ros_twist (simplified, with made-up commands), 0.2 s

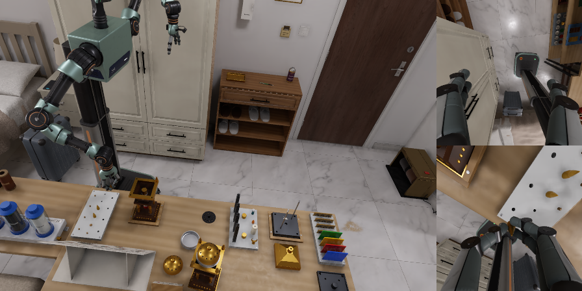R 243 -453 102, 0 0 -100, -67 -74 0, 4, tips 0 -11 146, 12 9 147, -12 11 147. L 313 326 581, 0 0 -100, 0 -100 0, 126, tips 0 75 145, 12 -74 147, -12 -74 147. Base. Camera 938 -1327 1377, -12 73 -67, 97 24 9

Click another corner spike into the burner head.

right_twist: {linear: {x: 0.142, y: 0.022, z: 0.168}, angular: {x: -0.01, y: 0.00, z: -0.04}}
right_gripper: {position: 0.000}
right_thumb: {thumb_x: 0.000, thumb_y: 0.000, thumb_z: 0.000}
right_index: {index_x: 0.000, index_y: 0.000, index_z: 0.000}
right_middle: {middle_x: 0.000, middle_y: 0.000, middle_z: 0.000}
left_twist: {linear: {x: 0.002, y: -0.001, z: 0.000}, angular: {x: 0.00, y: 0.00, z: 0.00}}
left_gripper: {position: 0.126}
left_thumb: {thumb_x: 0.000, thumb_y: 0.000, thumb_z: 0.000}
left_index: {index_x: 0.000, index_y: 0.000, index_z: 0.000}
left_middle: {middle_x: 0.000, middle_y: 0.000, middle_z: 0.000}
cmd_vel: {linear: {x: 0.000, y: 0.000}, angular: {z: 0.00}}
